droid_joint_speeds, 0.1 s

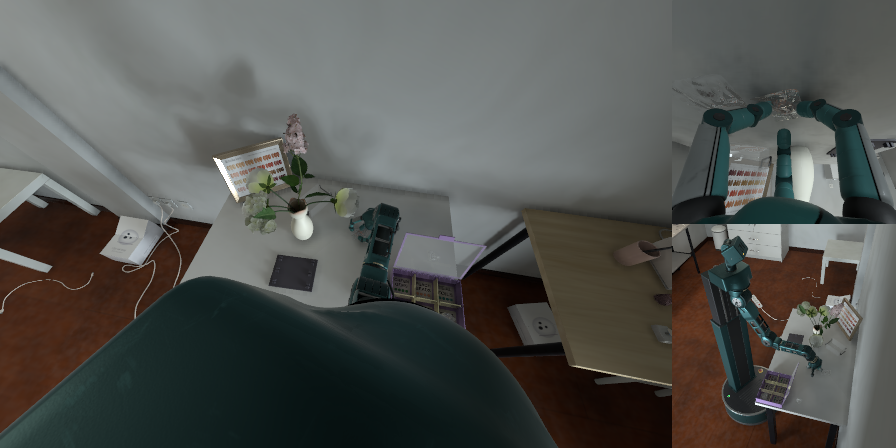R joints -22 23 70 8 -60 -150, 500 251 23, -21 40 -89, -97 -1 23, 35, tips 0 -25 152, 23 13 153, -23 13 153. Torso joints 679. Base. Head 38 58. Camera 84 42 809, 42 33 -85, 62 -79 0

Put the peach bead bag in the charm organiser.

[0.00, 0.00, 0.01, 0.00, 0.00, 0.00, 0.91, 0.000, 0.026, 0.000, -0.035, -0.013, 0.000, 0.025, -0.013, 0.000, 0.000, 0.000, 0.000, 0.00, 0.00, 0.00]
